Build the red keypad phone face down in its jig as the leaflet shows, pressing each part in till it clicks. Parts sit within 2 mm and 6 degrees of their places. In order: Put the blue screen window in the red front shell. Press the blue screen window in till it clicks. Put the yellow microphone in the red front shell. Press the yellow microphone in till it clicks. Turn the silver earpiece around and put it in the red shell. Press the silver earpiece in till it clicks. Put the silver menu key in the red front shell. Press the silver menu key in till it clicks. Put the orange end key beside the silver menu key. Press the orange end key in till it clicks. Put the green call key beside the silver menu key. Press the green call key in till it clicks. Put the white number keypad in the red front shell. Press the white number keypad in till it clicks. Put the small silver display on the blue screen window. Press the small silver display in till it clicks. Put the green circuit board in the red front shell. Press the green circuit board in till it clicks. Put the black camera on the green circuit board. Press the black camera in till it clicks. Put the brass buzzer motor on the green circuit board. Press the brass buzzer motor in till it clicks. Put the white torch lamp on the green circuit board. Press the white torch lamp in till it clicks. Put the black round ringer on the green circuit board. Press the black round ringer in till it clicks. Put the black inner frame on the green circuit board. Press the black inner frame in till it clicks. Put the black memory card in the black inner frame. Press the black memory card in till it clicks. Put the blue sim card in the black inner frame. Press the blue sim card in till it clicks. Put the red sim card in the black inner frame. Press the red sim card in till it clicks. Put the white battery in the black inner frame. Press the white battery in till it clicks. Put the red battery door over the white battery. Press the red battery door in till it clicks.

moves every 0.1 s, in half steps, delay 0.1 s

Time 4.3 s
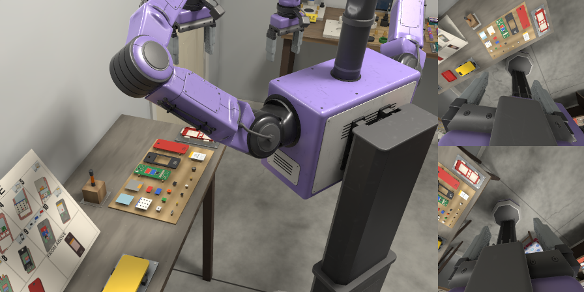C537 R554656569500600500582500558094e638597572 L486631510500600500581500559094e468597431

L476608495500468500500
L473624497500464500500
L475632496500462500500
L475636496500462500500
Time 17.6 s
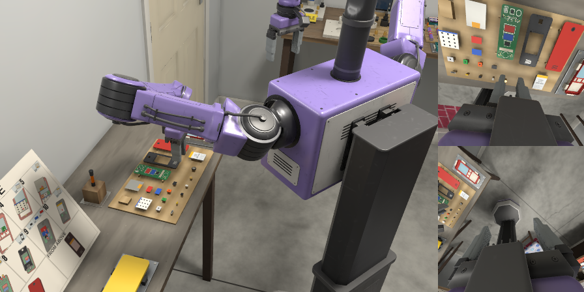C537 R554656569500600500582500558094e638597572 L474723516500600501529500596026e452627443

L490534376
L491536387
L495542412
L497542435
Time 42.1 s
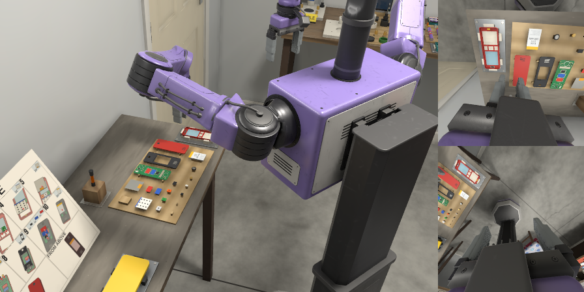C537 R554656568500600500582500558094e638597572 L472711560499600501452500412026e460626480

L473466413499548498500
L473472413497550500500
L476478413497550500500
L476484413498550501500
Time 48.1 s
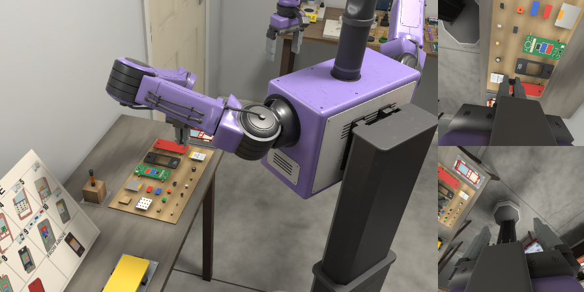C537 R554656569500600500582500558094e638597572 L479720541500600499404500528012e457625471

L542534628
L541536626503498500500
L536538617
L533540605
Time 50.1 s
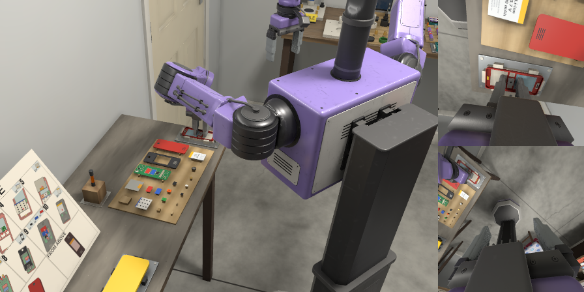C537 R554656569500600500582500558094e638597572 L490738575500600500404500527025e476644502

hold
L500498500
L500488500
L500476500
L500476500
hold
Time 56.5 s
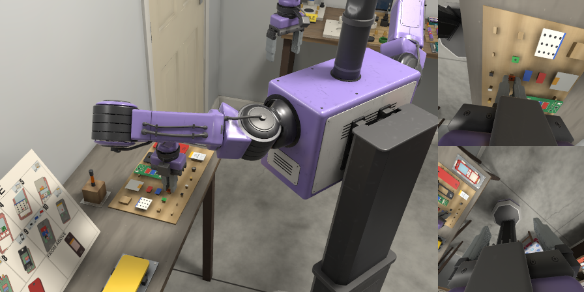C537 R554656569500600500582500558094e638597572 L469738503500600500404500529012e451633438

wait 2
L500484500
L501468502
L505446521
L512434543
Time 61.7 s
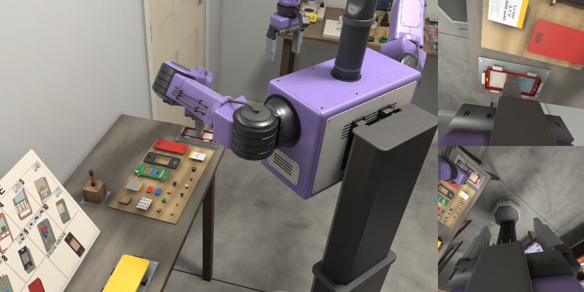C537 R554656568500600500582500558094e638597572 L489737574500600500403500526000e475644501

hold
hold
hold
L499508498500500500500
L499498498
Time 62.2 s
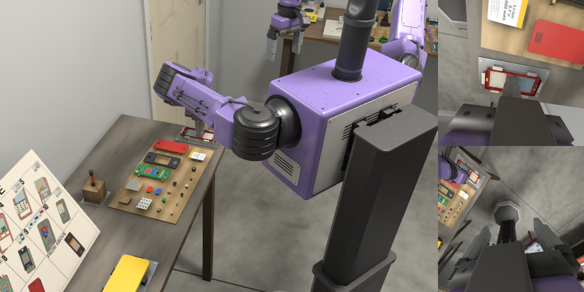C537 R554656568500600500582500558094e638597572 L489737574500600500403500526000e475644501

L499486498
L499476498
L500466500
L500464493
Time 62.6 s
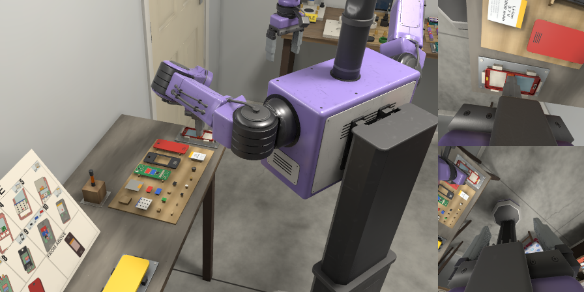C537 R554656569500600500582500558094e638597572 L489736574500600500403500526000e474642500

L492462469
L481460437500500500526
L469464404
L464470383
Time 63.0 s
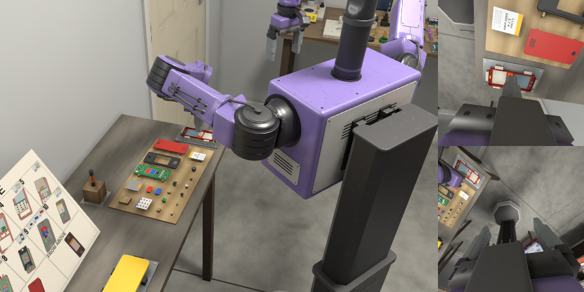C537 R554656569500600500582500558094e638597572 L487728568499600501403499526026e468634493

L461478370
L462484367
L462488367497502500500
L462490367
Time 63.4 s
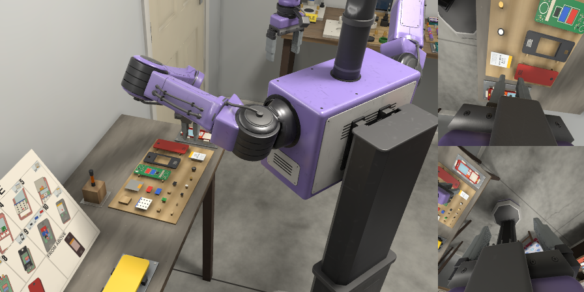C537 R554656568500600500582500558094e638597572 L481725549499600501403499526026e459629479

L462492367
L460494365497502500500
L460496365497504500500
L462498367
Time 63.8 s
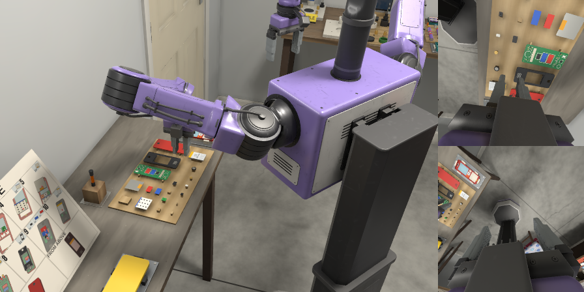C537 R554656569500600500582500558094e638597572 L474723524500600501404500527026e452626452

L464506367
L465514372498502501500
L468526382
L473536399
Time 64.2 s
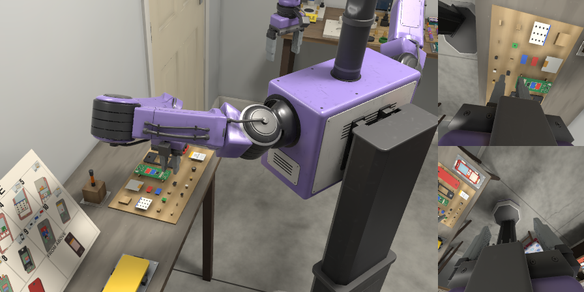C537 R554656569500600500582500558094e638597572 L468724502500600501404500529026e454632426

L482548424
L488552449
L494540475497502500500
hold
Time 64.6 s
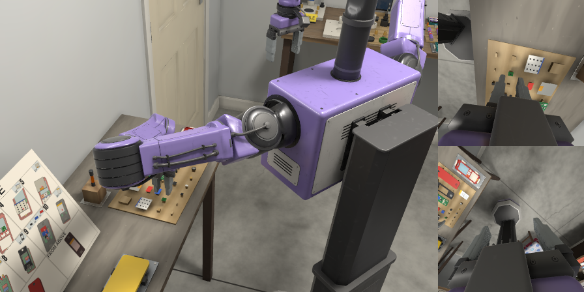C537 R554656568500600500582500558094e638597572 L465730490500600501404500529026e457640415

L499506498
hold
L499500498
hold
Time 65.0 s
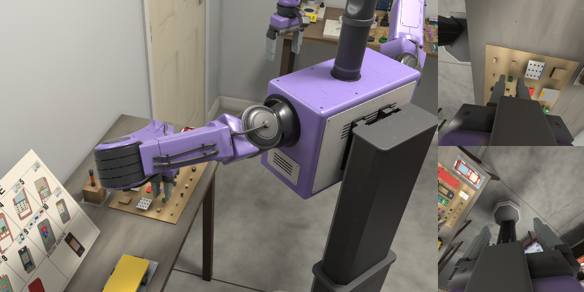C537 R554656569500600500582500558094e638597572 L464733489500600500405500530026e457640415

hold
L500508500500500500496
L500518500
L500526497
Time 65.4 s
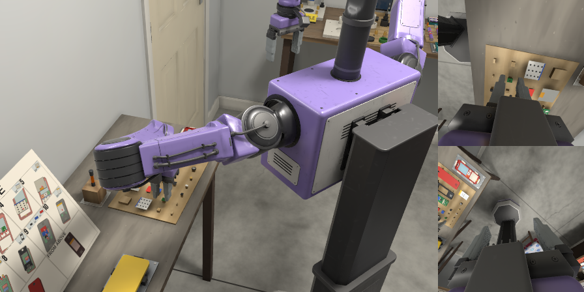C537 R554656569500600500582500558094e638597572 L464734489500600500405500530022e456639416

L500528500
L500520500
hold
hold
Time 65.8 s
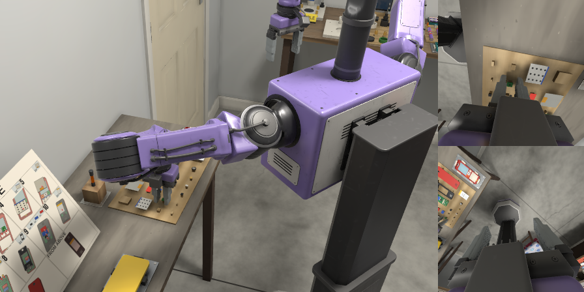C537 R554656569500600500582500558094e638597572 L464738489500600500405500530022e455638419

L502500499501498502497
hold
L500500500500500500497
hold
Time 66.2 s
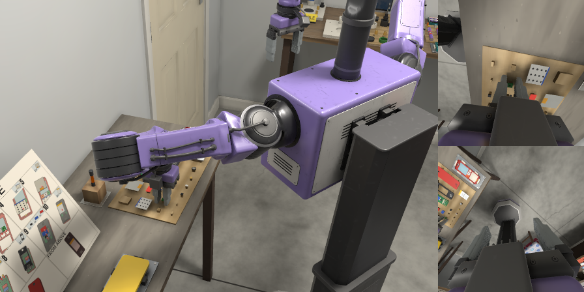C537 R554656569500600500582500558094e638597572 L464738489499600500404499529016e455638419

L498500501500500500497
hold
L502500499500500500497
hold
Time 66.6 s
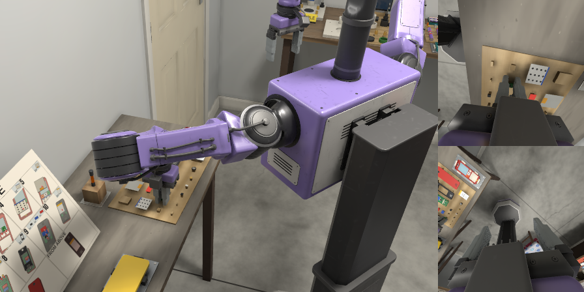C537 R554656569500600500582500558094e638597572 L464738489500600500404500529013e455638419

L500500500500500500497
L500500500
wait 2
L500486500
L500468503
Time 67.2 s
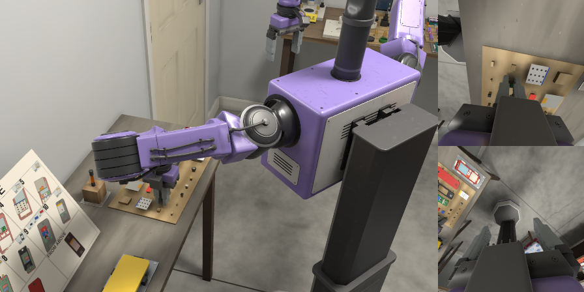C537 R554656569500600500582500558094e638597572 L464738489500600500404500529012e455638418

L504446519
L510432540
L517430570
L524438594500498500500
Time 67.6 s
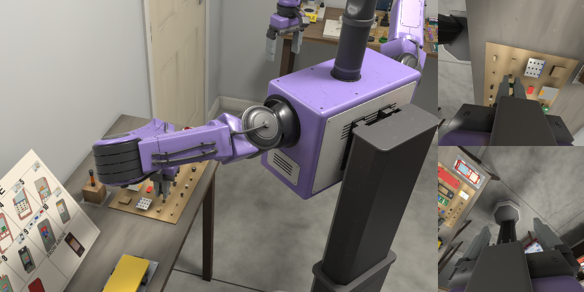C537 R554656568500600500582500558094e638597572 L465729493500600500404499529012e455635420

L533450612
L539458620
L540468622
L540478622502498499500
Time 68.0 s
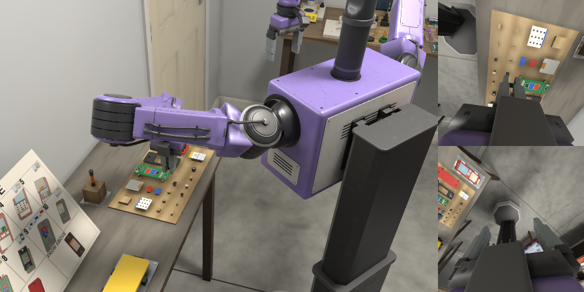C537 R554656569500600500582500558094e638597572 L470720511499600500404499528012e452624443

L540492622
L540500625502498499500
L540510625
L538514626502498499500
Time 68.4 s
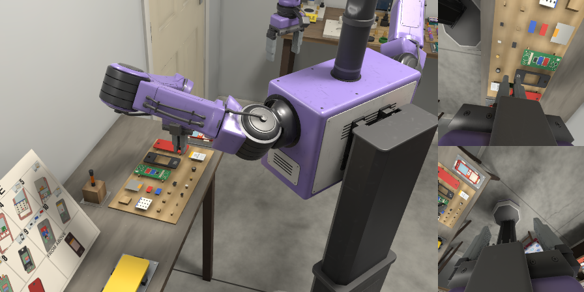C537 R554656569500600500582500558094e638597572 L476719529499600500404500528012e454623460

L537522624
L536524623
L534530621
L532532618
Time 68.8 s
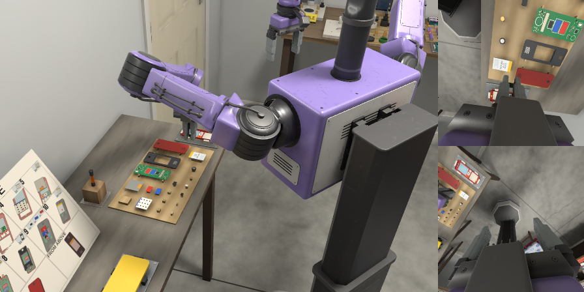C537 R554656569500600500582500558094e638597572 L483722550500600499404500527012e460627480

L529536607
L524536594
L517538574
L511538556
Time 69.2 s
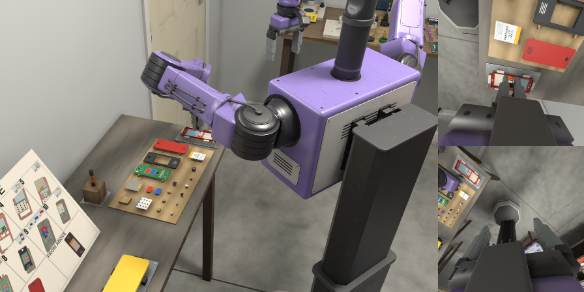C537 R554656569500600500582500558094e638597572 L489728571500600499404501527012e473637499

L504530532
hold
hold
L497500500
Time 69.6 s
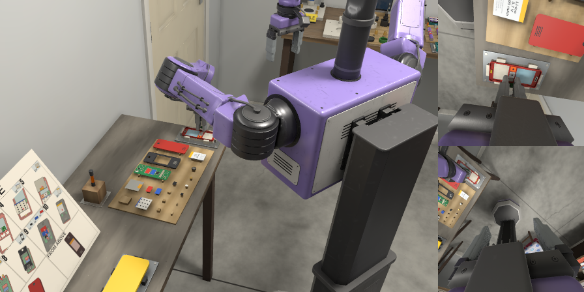C537 R554656569500600500582500558094e638597572 L490733576500600500404500527012e477641502

hold
hold
hold
L498514501
L498526501
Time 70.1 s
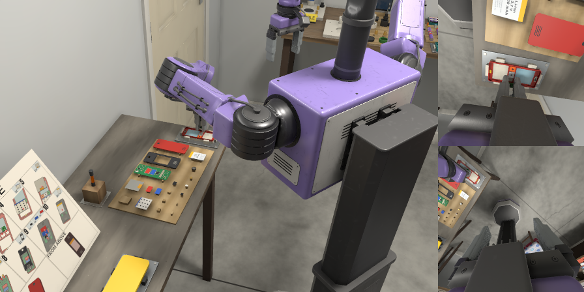C537 R554656569500600500582500558094e638597572 L490733576500600500404500527012e477641502

L500532500
L500524500
hold
L500506500500500500505
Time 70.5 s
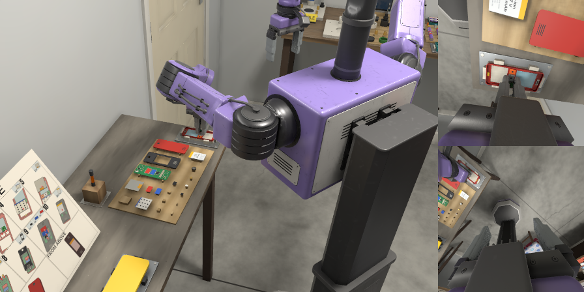C537 R554656569500600500582500558094e638597572 L490737577500600500404500527012e477644503

hold
L500500500
L500486500
L499476498
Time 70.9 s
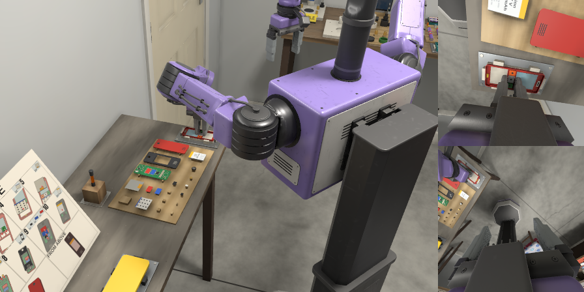C537 R554656569500600500582500558094e638597572 L490737577500600500404500527017e477644503

L500478500
L499488498500500500508
L500496500
hold
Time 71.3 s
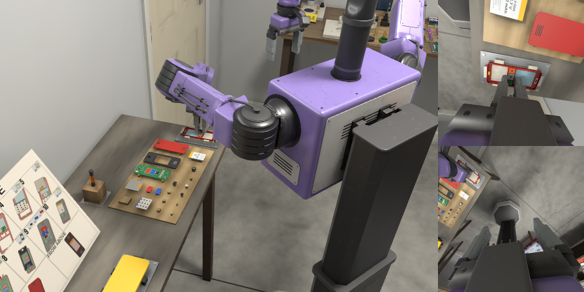C537 R554656569500600500582500558094e638597572 L490734576500600500404500527025e477642502

hold
hold
hold
L500500500500500500475
L500502500
